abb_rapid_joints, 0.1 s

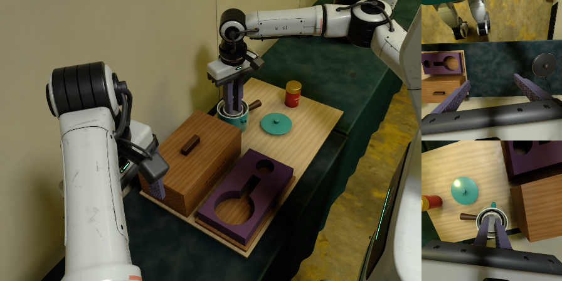R joints 98 45 -102 70 -83 86 -127, 562 -348 74, 0 0 -100, 50 87 0, 17. L joints 123 32 -97 80 -64 105 -130, 480 180 297, 0 0 -100, 0 100 0, 128. Torso joints 249. Base. Camera 208 391 814, 35 -59 -73, -88 -47 -4
T_ROB_R: MoveAbsJ [98.0,45.3,-102.0,69.6,-82.6,86.2,-126.7], vmax, fine, tool0;
T_ROB_R: g_MoveTo 17.0;
T_ROB_L: MoveAbsJ [123.1,31.8,-97.4,80.0,-63.8,104.8,-130.2], vmax, fine, tool0;
T_ROB_L: g_MoveTo 128.0;
Set_torso [248.8];
Set_base [0.0,0.0,0.0];

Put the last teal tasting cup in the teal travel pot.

T_ROB_R: MoveAbsJ [97.4,45.3,-102.1,69.5,-82.8,85.7,-126.7], vmax, fine, tool0;
T_ROB_R: g_MoveTo 11.0;
Set_base [-0.1,0.0,0.0];
